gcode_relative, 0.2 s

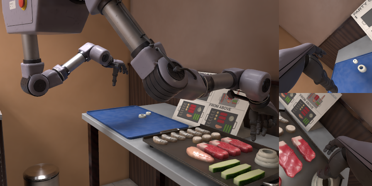R 518 -508 953, 0 0 -100, 100 9 0, 60, tips 15 9 124, 24 84 125, 5 84 125, -11 40 66, -27 37 59. L 513 235 1088, 39 28 -88, -86 -23 -45, 96, tips 15 12 123, 26 -105 124, 5 -106 125, -16 -106 122, -40 -102 103. Base. Camera -420 -881 1261, 69 71 -17, 72 -70 0

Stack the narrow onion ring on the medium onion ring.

T1 G91 G1 X0.0 Y0.0 Z0.0 A0.0 B0.0 C0.0 S60.2
M100 (base) 6.8 41.5 5.0
